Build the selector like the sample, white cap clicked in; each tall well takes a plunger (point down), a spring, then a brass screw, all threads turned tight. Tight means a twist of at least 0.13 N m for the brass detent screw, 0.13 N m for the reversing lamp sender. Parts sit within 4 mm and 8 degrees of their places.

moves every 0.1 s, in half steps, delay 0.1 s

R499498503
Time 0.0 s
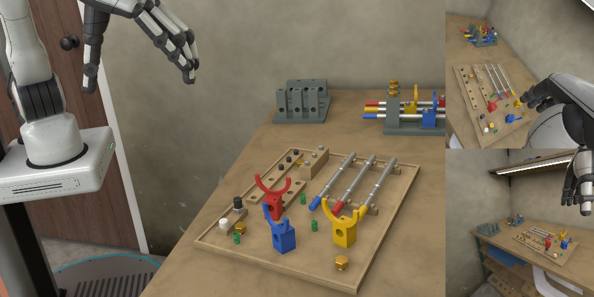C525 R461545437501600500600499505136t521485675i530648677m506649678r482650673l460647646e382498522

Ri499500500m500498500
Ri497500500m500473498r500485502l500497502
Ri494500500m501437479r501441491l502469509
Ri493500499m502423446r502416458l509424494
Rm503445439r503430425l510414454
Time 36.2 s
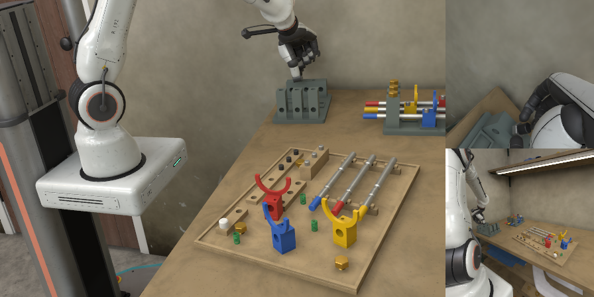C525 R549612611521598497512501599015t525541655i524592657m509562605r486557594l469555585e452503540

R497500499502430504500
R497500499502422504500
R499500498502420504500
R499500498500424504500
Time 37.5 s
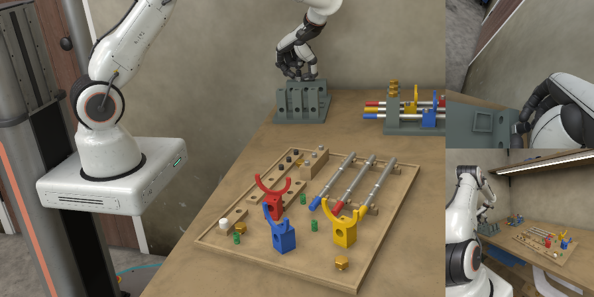C525 R548612612515598514432500573010t525544655i525589657m509562605r486557594l469555585e472519545

R497496499500502500500t500498500i501494500
R497498499i500494499
R497498499500508500500t500499499i500499499
R497498499500538500500t501509496i501492495m500500498r500501498l501500498
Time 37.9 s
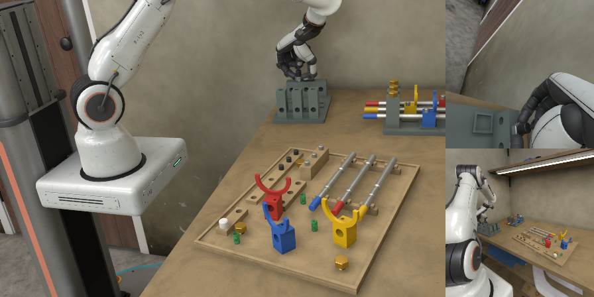C525 R548612612515598513434500576009t524543655i525584657m509562605r486557594l469555585e472518545

R499498498499568498500t502519492i503484491m500499495r500500496l501501496
R498496496501582497500t503525488i504478487r500500496
R497496497501582497500t503523489m500500495r500500496l501501496
R496496495500576496500t502524489i504477487m500500495r500500496l501501496
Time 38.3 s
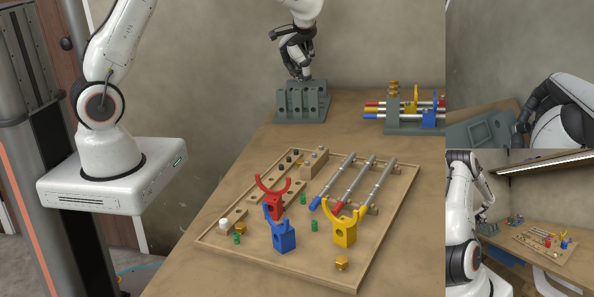C525 R549612612519598502486500599005t525546654i529583656m509561600r486557589l470556581e459507541

R491498495500570496500r500500496
R492498497500562496500i502476486m500500496r500501496l500501497
R495498498498552496500m500500496r500501496l500501497
R497498497498542496500
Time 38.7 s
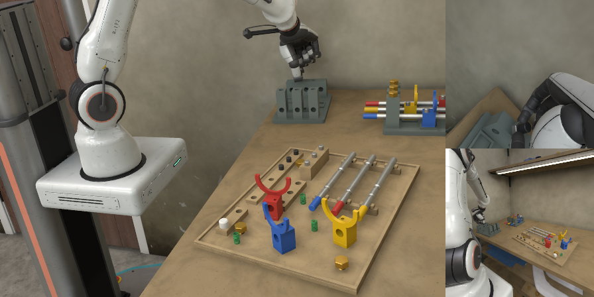C525 R549612611518598493533500594005t525547654i525584657m509562594r486558584l470558576e449501540

R495498498499538498500t503522489m500501496r499501496l500501497
R495498498499536498500
R495498498499532498500
R495498498497530499500m500502499r500502499l500501499
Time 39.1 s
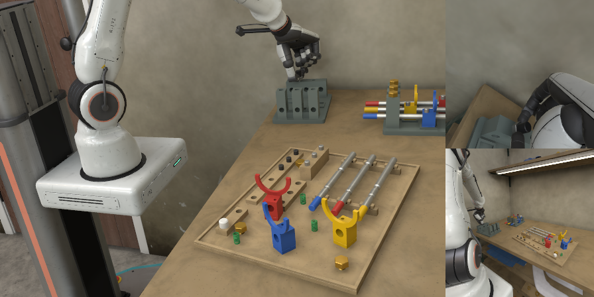C525 R549612610516598489558500582005t525547654i525584657m509563590r486558580l469559573e445500540

R495498498497528499500
R495498498499528498500
R495498498499530498500r499502499
R495498498497532499500
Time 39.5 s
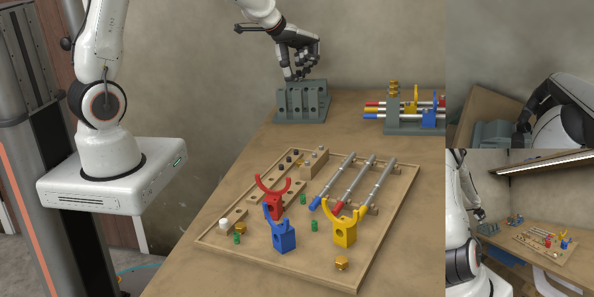C525 R549612610513598485575500567006t525547654i525584657m509564589r486560580l469560573e443499542

R495498498497534499500
R495498498497540499500
R495498498497548499500
R497496497497554499500
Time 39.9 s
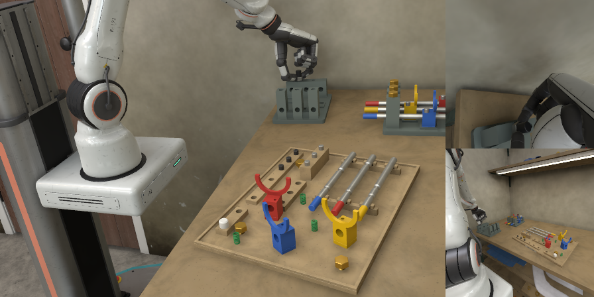C525 R548612609507598482592501540006t525547654i525584657m509564589r485561579l469560572e443500545

R497496499497542497500
hold
hold
R497496499500500500500t502521490i505476485
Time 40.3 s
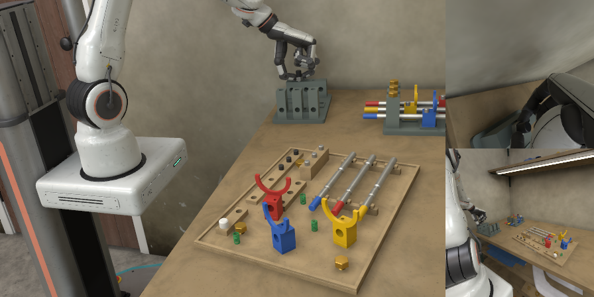C525 R548612609505598479597500523006t525547654i525584657m509564589r485561579l469560572e444502549

Rt500510496i502488494
R497496499500494500500t500499500i500499500
R497496499500474500500i500501500
R496498500500454500500t500498500i500502500
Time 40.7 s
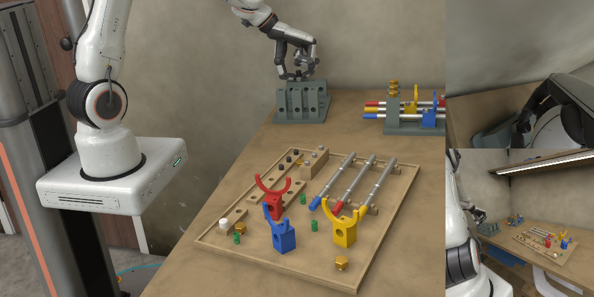C525 R548612609506598480595501531008t525546655i525585658m509564589r485561579l469560572e443501547

R497500499500446500500t500498499i500502499
R497500499503454501500t500497500i500502499
R498498496503464501500t499495500i499506499m500498506r500499502l500500503
R499496498503466501500t499497501i499506499m500499508r500497509l501497507
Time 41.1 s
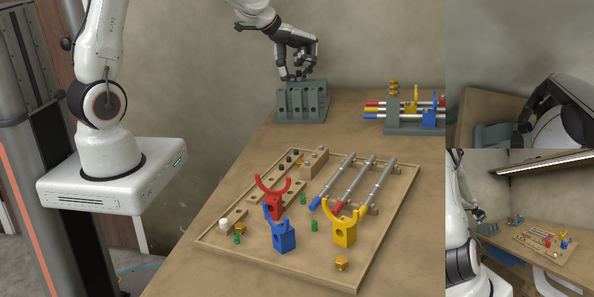C525 R548612610513598483579501561013t525542654i525590657m509564591r485561580l468560573e442500543

R499498498503468501500i499504499m500500508r500498506l502495506
R499500498503470501500i500499500m499500508r501496506l501497506
R498500496501472502500i500498500m499499507r501497505l500500504
R498498496501472502500m500499506l500501504
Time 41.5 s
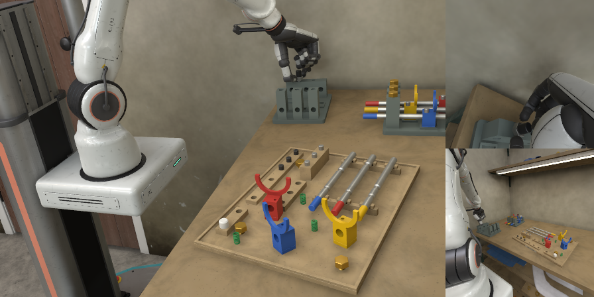C525 R548612610516598486562501578015t524541655i524592656m509562602r486556589l469556581e444500541

R499498498503470501500m500500503r500500503l501500503
R500500500503466501500m500500502r500501502
R499500498501464502500
R499498498501462502500r499501502
